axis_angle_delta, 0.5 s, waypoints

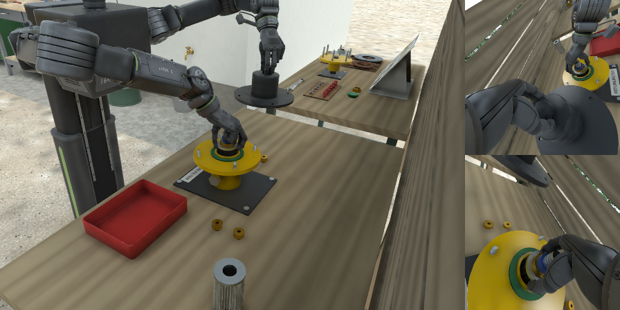R 508 4 131, 0 0 -100, 86 50 0, 49, tips 12 8 105, 20 69 106, 5 69 105, -8 34 52, -17 33 47. L 507 223 292, 0 0 -100, -71 70 0, 27, tips 13 -19 104, 20 -58 105, 6 -58 105, -8 -35 47, -18 -35 43. Base. Camera 906 -682 572, -42 75 -51, 86 51 4

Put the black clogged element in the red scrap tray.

right position: 0.0 -0.1 1.2; gripper: 3.4; thumb: 0.3 2.3 -0.4; index: -0.1 -1.2 -0.1; middle: 0.0 -1.2 -0.2; ring: 0.0 0.1 -0.5; little: 0.0 0.1 -0.4
left position: 0.0 0.0 0.2; rotation: 0.81 -0.58 0.06 0.1; gripper: 1.2; thumb: 0.1 -1.7 -0.5; index: -0.1 0.7 -0.2; middle: -0.1 0.8 -0.3; ring: 0.0 0.1 0.1; little: 0.0 0.0 0.0
base: 0.0 0.0 0.0
